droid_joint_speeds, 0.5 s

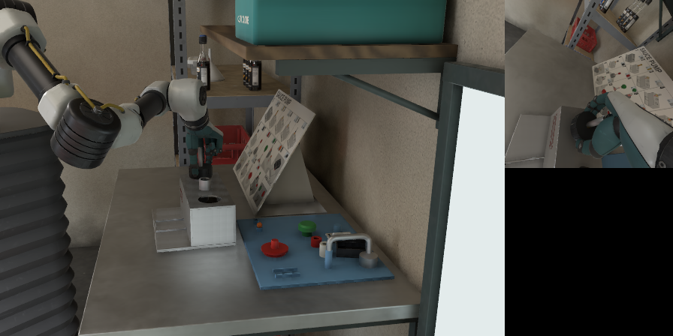R joints -12 58 126 54 -60 3, 394 -331 131, -1 -1 -100, 89 45 -1, 50, tips 15 13 124, 24 78 125, 6 79 125, -9 40 63, -21 39 57. Torso joints 394. Base. Camera -487 -1278 517, 72 63 -29, 66 -75 0

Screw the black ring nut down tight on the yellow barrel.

[0.30, -1.14, 0.06, -1.48, -0.95, 0.76, 0.63, 0.000, 0.000, 0.000, 0.000, -0.002, -0.001, 0.000, 0.000, 0.000, -0.001, 0.001, -0.008, 0.000, 0.001, -0.007, 0.000, 0.000, 0.000, 0.000]
